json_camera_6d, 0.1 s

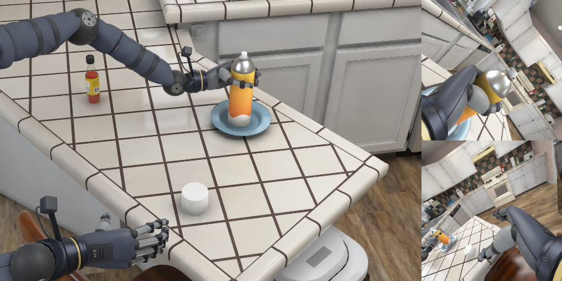R -145 156 1273, 28 -25 93, 96 10 -26, 96, tips 15 -12 123, 21 105 124, 4 106 126, -13 107 122, -28 104 102. L 121 -174 1867, 90 30 -31, -43 57 -70, 32, tips 15 -12 123, 21 -64 124, 4 -55 125, -13 -60 121, -28 -77 109. Camera 1226, 3 -77 -64
{"right": {"position": [-0.145, 0.156, 1.273], "rotation": [0.028, -0.962, -0.270, 0.961, 0.101, -0.259], "gripper": 0.096, "thumb": [0.015, -0.012, 0.123], "index": [0.021, 0.105, 0.124], "middle": [0.004, 0.106, 0.126], "ring": [-0.013, 0.107, 0.122], "little": [-0.028, 0.104, 0.102]}, "left": {"position": [0.121, -0.174, 1.867], "rotation": [0.032, -0.767, -0.640, -0.430, 0.568, -0.702], "gripper": 0.032, "thumb": [0.015, -0.012, 0.123], "index": [0.021, -0.064, 0.124], "middle": [0.004, -0.055, 0.125], "ring": [-0.013, -0.060, 0.121], "little": [-0.028, -0.077, 0.109]}}

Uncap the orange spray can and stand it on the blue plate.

{"right": {"position": [-0.145, 0.156, 1.273], "rotation": [0.028, -0.962, -0.270, 0.961, 0.101, -0.259], "gripper": 0.096, "thumb": [0.015, -0.012, 0.123], "index": [0.021, 0.105, 0.124], "middle": [0.004, 0.106, 0.125], "ring": [-0.013, 0.107, 0.121], "little": [-0.029, 0.104, 0.102]}, "left": {"position": [0.121, -0.171, 1.868], "rotation": [0.039, -0.768, -0.639, -0.430, 0.564, -0.705], "gripper": 0.017, "thumb": [0.017, -0.041, 0.119], "index": [0.020, -0.048, 0.120], "middle": [0.004, -0.046, 0.120], "ring": [-0.012, -0.055, 0.119], "little": [-0.027, -0.077, 0.109]}}
